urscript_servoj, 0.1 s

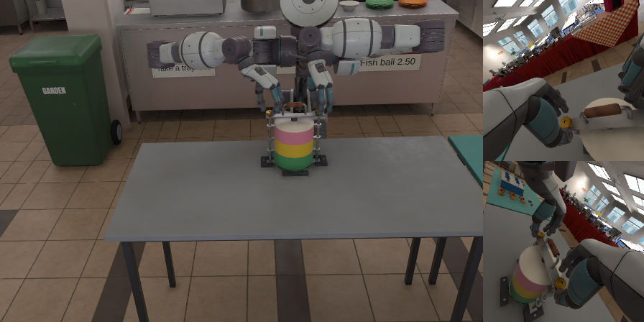R joints 144 66 -87 121 99 -60 11, 653 -176 240, 7 8 -99, 68 73 11, 40, tips 22 28 153, 34 90 155, 9 86 154. L joints 150 30 -90 120 76 -105 109, 650 9 239, 5 2 -100, -91 -40 -6, 38, tips 21 -28 153, 34 -86 155, 9 -88 154. Torso joints 282. Camera 2251 -185 1001, -85 -6 -53, -4 100 -4
servoj([2.5149, 1.1525, -1.5167, 2.1148, 1.7265, -1.0525, 0.2004]) # right
rq_move(170) # right
set_thumb([0.022, 0.028, 0.153]) # right
set_index([0.034, 0.090, 0.155]) # right
set_middle([0.009, 0.086, 0.154]) # right
servoj([2.6163, 0.5189, -1.5762, 2.0991, 1.3300, -1.8349, 1.9064]) # left
rq_move(173) # left
set_thumb([0.021, -0.028, 0.153]) # left
set_index([0.034, -0.086, 0.155]) # left
set_middle([0.009, -0.088, 0.154]) # left
set_torso([0.282])

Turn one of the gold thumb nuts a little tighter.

servoj([2.5119, 1.1535, -1.5172, 2.1165, 1.7239, -1.0503, 0.2007]) # right
rq_move(180) # right
set_thumb([0.022, 0.031, 0.153]) # right
set_index([0.034, 0.086, 0.155]) # right
set_middle([0.009, 0.085, 0.154]) # right
servoj([2.6140, 0.5190, -1.5773, 2.1007, 1.3277, -1.8343, 1.9086]) # left
rq_move(182) # left
set_thumb([0.021, -0.029, 0.153]) # left
set_index([0.034, -0.084, 0.155]) # left
set_middle([0.009, -0.086, 0.154]) # left
